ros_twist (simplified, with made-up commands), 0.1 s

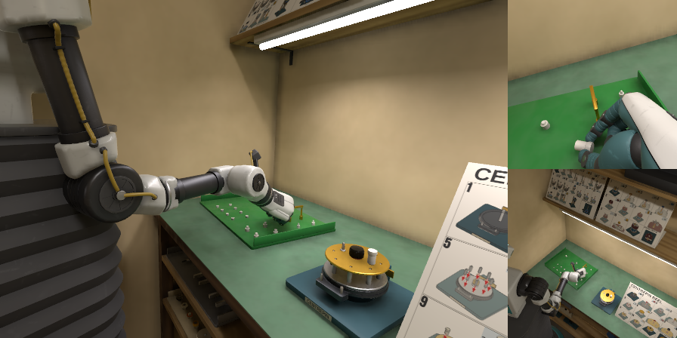R 554 -228 33, 50 51 -71, 66 -75 -8, 2, tips 15 35 124, 16 60 126, 7 44 67, -10 41 59, -21 40 54. Base. Camera -137 -663 323, 78 59 -19, 61 -79 4

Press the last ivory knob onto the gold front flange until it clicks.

twist: {linear: {x: 0.000, y: 0.000, z: 0.000}, angular: {x: 0.00, y: 0.00, z: 0.00}}
gripper: {position: 0.000}
thumb: {thumb_x: 0.000, thumb_y: 0.000, thumb_z: 0.000}
index: {index_x: 0.000, index_y: 0.000, index_z: 0.000}
middle: {middle_x: 0.000, middle_y: 0.000, middle_z: 0.000}
ring: {ring_x: 0.000, ring_y: 0.000, ring_z: 0.000}
little: {little_x: 0.000, little_y: 0.000, little_z: 0.000}
cmd_vel: {linear: {x: 0.000, y: 0.000}, angular: {z: 0.00}}
